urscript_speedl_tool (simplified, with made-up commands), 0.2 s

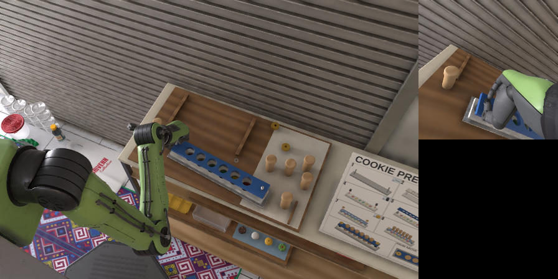R -159 1123 682, -1 100 0, 63 0 77, 3, tips 17 34 107, 18 58 108, 6 44 68, -10 42 60. Base. Camera 1210, -4 85 52, 100 4 0

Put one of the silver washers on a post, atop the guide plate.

speedl(in_tool([0.000, 0.000, 0.000, 0.00, 0.00, 0.00]), a=5)
rq_move(255)
set_thumb([0.000, 0.000, 0.000])
set_index([0.000, 0.000, 0.000])
set_middle([0.000, 0.000, 0.000])
set_ring([0.000, 0.000, 0.000])
set_base([0.000, 0.000, 0.00])
